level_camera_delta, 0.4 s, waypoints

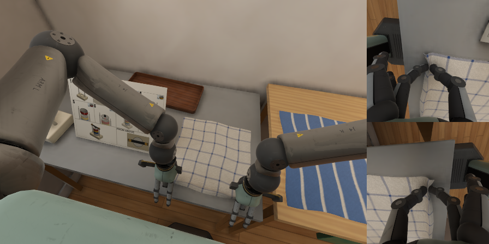R 205 668 158, 1 100 2, -23 2 -97, 0, tips 0 -10 145, 23 82 144, 0 7 147, -23 88 141. L -57 668 229, 1 100 -1, 23 0 97, 0, tips 0 12 145, 23 -84 142, 0 -5 147, -23 -84 143. Base. Camera 687, 0 80 61, 100 0 0

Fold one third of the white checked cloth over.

R520450550499500501500t500514494i500497501m500479489r500500500 L510450540501502500500t500485494i500505502m500522488r500495497 B500501500
